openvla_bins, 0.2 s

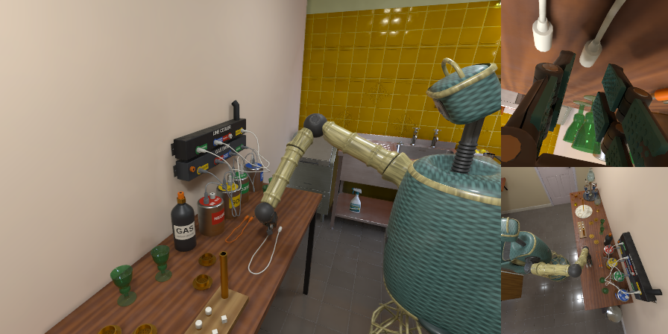R 106 284 1386, 20 37 91, -96 -10 25, 30. Base. Camera 804, 1 -94 -35

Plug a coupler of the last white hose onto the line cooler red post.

129 137 136 128 129 128 68 128 128 128
